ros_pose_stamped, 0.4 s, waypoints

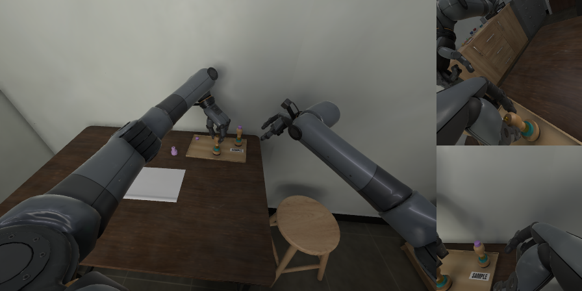R 698 51 143, -9 62 -78, 100 3 -8, 31, tips 17 13 124, 26 79 125, 6 44 75, -13 40 67. L 664 233 91, 0 0 -100, 25 97 0, 9, tips 17 -28 123, 25 -63 125, 6 -45 63, -14 -43 56. Base. Head 21 41. Camera 128 28 552, 70 26 -66, 35 -94 0
right_pose: {position: {x: 0.6980, y: 0.0513, z: 0.1429}, orientation: {x: -0.666, y: -0.669, z: -0.199, w: 0.262}}
right_gripper: {position: 0.0315}
right_thumb: {thumb_x: 0.0170, thumb_y: 0.0134, thumb_z: 0.1236}
right_index: {index_x: 0.0265, index_y: 0.0791, index_z: 0.1250}
right_middle: {middle_x: 0.0056, middle_y: 0.0437, middle_z: 0.0750}
right_ring: {ring_x: -0.0131, ring_y: 0.0399, ring_z: 0.0668}
left_pose: {position: {x: 0.6638, y: 0.2331, z: 0.0909}, orientation: {x: -0.124, y: -0.992, z: 0.000, w: 0.002}}
left_gripper: {position: 0.0092}
left_thumb: {thumb_x: 0.0170, thumb_y: -0.0281, thumb_z: 0.1234}
left_index: {index_x: 0.0249, index_y: -0.0626, index_z: 0.1246}
left_middle: {middle_x: 0.0056, middle_y: -0.0449, middle_z: 0.0632}
left_ring: {ring_x: -0.0136, ring_y: -0.0432, ring_z: 0.0564}
base: {forward: 0.0000, left: 0.0000, turn_left: 0.000}
head: {pan: 0.360, tilt: 0.722}

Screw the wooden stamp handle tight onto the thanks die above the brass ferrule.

right_pose: {position: {x: 0.6988, y: 0.0521, z: 0.1422}, orientation: {x: -0.666, y: -0.669, z: -0.199, w: 0.263}}
right_gripper: {position: 0.0318}
right_thumb: {thumb_x: 0.0171, thumb_y: 0.0132, thumb_z: 0.1236}
right_index: {index_x: 0.0264, index_y: 0.0793, index_z: 0.1250}
right_middle: {middle_x: 0.0056, middle_y: 0.0435, middle_z: 0.0752}
right_ring: {ring_x: -0.0131, ring_y: 0.0399, ring_z: 0.0661}
left_pose: {position: {x: 0.6629, y: 0.2336, z: 0.0855}, orientation: {x: -0.140, y: -0.990, z: 0.000, w: 0.002}}
left_gripper: {position: 0.0000}
left_thumb: {thumb_x: 0.0238, thumb_y: -0.0592, thumb_z: 0.1113}
left_index: {index_x: 0.0224, index_y: -0.0334, index_z: 0.1103}
left_middle: {middle_x: 0.0056, middle_y: -0.0444, middle_z: 0.0636}
left_ring: {ring_x: -0.0135, ring_y: -0.0428, ring_z: 0.0564}
head: {pan: 0.362, tilt: 0.720}
